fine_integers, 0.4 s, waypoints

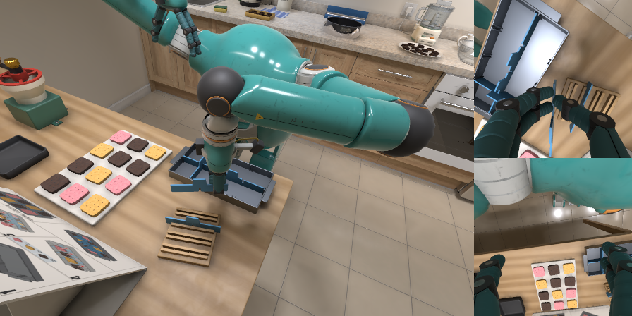R 226 -158 264, 0 0 -100, 0 100 0, 126, tips 0 -75 146, 12 74 147, -12 74 147. L 470 157 105, -9 -6 -99, 81 57 -10, 0, tips 0 8 145, 12 -6 146, -12 -6 146. Base. Camera 758 337 510, -65 -31 -69, -50 86 8
22575,-15751,26448,-10,-31411,-21,12610,0,-7489,14558,1152,7363,14674,-1151,7364,14674,46990,15741,10468,-14230,-27390,1408,0,0,825,14461,1151,-645,14639,-1152,-636,14634,0,0,0

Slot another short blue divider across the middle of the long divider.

22586,-15753,26442,-12,-31413,-19,12610,0,-7487,14560,1152,7360,14675,-1152,7360,14675,40216,13252,9769,-7587,-30105,1587,0,0,-520,13770,1152,526,14132,-1151,483,14123,-1,0,0
